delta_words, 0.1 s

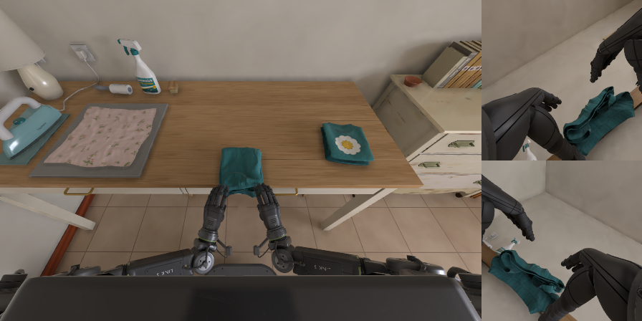R 61 581 253, -29 36 89, -13 -93 34, 81, tips 13 -11 103, 18 86 105, 3 89 106, -11 90 102, -23 88 86. L -56 582 251, 26 32 91, -10 95 -31, 81, tips 13 11 103, 18 -89 104, 3 -90 106, -10 -90 102, -23 -88 86. Base. Head 0 54. Camera 1403, 0 81 58, 100 0 0

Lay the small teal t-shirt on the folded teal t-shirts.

R down 3 tipaway 1 ccw 1 tipleft 5t500500500i500503499m500500500r500500500l500500500 L down 3 tipaway 1 cw 1 tipright 4t500500500i500500500m500500500r500500500l500500500 B500500500
